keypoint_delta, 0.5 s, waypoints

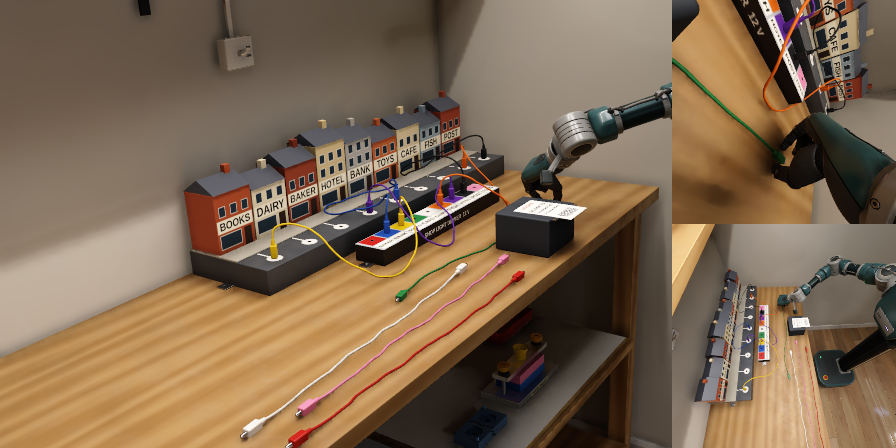R 428 536 1633, 34 87 36, -72 0 70, 12, tips 14 28 125, 15 66 125, 6 43 74, -10 40 66, -21 39 60. Base. Camera 550, -3 32 95, 100 8 0

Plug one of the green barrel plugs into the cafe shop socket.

R500502501493499507510500490t501511500i501491500m500500500r500501500l500500500 B500500499
